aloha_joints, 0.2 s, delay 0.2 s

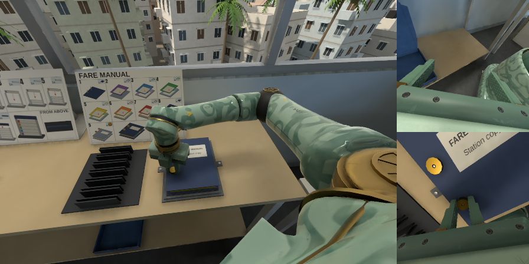R joints 82 41 -83 114 -141 110 87, 446 -157 855, 1 0 -100, -77 -64 -1, 22. L joints 4 37 -19 73 131 -71 88, 361 246 615, 21 -85 -48, -97 -25 2, 110. Torso joints 265. Base. Head -37 43. Camera 163 -50 1304, 58 -44 -69, -61 -80 0
[0.071, 0.654, -0.339, 1.268, 2.289, -1.242, 1.535, 1.00, 1.436, 0.713, -1.449, 1.994, -2.459, 1.926, 1.521, 0.20, 0.265, 0.000, 0.000, 0.000, -0.651, 0.758]

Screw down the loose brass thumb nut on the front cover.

[0.070, 0.654, -0.339, 1.269, 2.289, -1.241, 1.536, 1.00, 1.429, 0.714, -1.443, 1.997, -2.467, 1.932, 1.560, 0.30, 0.265, 0.000, 0.000, 0.000, -0.651, 0.758]
